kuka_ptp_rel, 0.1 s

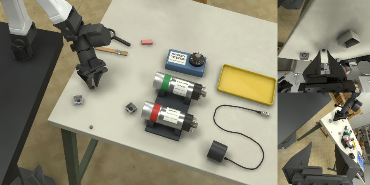R joints -9 -5 139 50 32 37, 253 -170 134, 9 84 -53, 71 32 63, 75. L joints 2 -7 150 9 66 -38, 324 243 14, 41 -43 -81, 72 69 0, 22. Camera 551 -598 1175, -5 59 -81, 98 18 7

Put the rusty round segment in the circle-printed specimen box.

L: PTP_REL {A1 -0.01, A2 0.01, A3 0.03, A4 -0.08, A5 0.00, A6 0.00}
L: GRIP(21.6)
